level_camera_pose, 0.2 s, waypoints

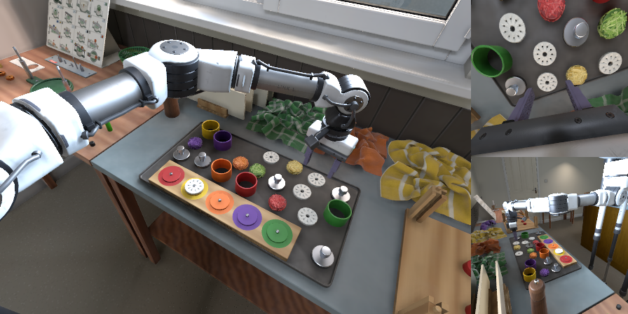R 247 502 461, -2 100 0, -77 -1 64, 62. Base. Camera 568, 3 72 70, 100 -4 0
R562626365498600500423499564062 B500500500

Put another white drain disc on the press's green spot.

R564626366499600500423499564062
